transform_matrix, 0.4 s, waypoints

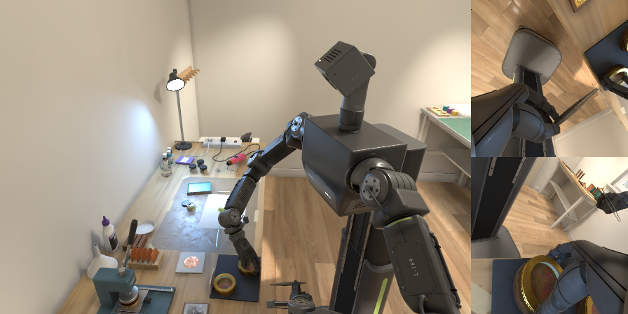R 321 -111 788, 0 0 -100, -43 90 0, 73, tips 5 -6 104, 24 80 105, 5 81 105, -8 33 51, -18 34 45. L 234 120 911, -34 -94 0, 16 -6 99, 2, tips 12 -32 105, 20 -47 105, 5 -46 105, -8 -34 52, -18 -33 47. Base. Camera 549 702 1693, -20 -87 -46, -97 24 -3
right matrix: -0.902 -0.431 -0.001 0.321 -0.431 0.902 0.001 -0.111 0.000 0.001 -1.000 0.788; gripper: 0.073; thumb: 0.005 -0.006 0.104; index: 0.024 0.080 0.105; middle: 0.005 0.081 0.105; ring: -0.008 0.033 0.051; little: -0.018 0.034 0.045
left matrix: 0.926 0.158 -0.342 0.234 -0.336 -0.062 -0.940 0.120 -0.169 0.986 -0.005 0.911; gripper: 0.002; thumb: 0.012 -0.032 0.105; index: 0.020 -0.047 0.105; middle: 0.005 -0.046 0.105; ring: -0.008 -0.034 0.052; little: -0.018 -0.033 0.047
base: 0.000 0.000 0.000

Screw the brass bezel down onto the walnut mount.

right matrix: -0.997 -0.082 0.000 0.322 -0.082 0.997 0.000 -0.111 0.000 0.000 -1.000 0.776; gripper: 0.058; thumb: 0.013 0.040 0.102; index: 0.019 0.055 0.104; middle: 0.004 0.059 0.102; ring: -0.008 0.034 0.047; little: -0.018 0.034 0.043
left matrix: 0.926 0.159 -0.342 0.235 -0.336 -0.062 -0.940 0.120 -0.171 0.985 -0.004 0.911; gripper: 0.000; thumb: 0.013 -0.036 0.103; index: 0.019 -0.045 0.105; middle: 0.005 -0.044 0.104
